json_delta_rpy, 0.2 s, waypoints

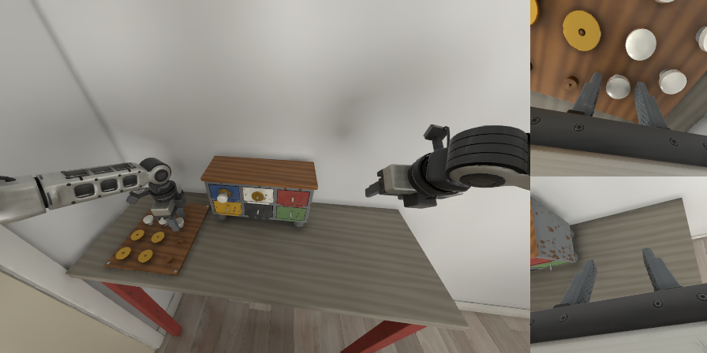R 472 -216 236, 56 2 -83, 5 -100 0, 62. L 459 363 33, 0 0 -100, 98 21 0, 44. Base. Camera 125 14 526, 78 12 -62, 16 -99 0

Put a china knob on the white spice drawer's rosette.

{"left": {"position": {"x": 0.1, "y": -0.5, "z": 0.2}, "rotation": {"roll": 0.2, "pitch": 0.0, "yaw": 0.0}, "grip": 0.19}}
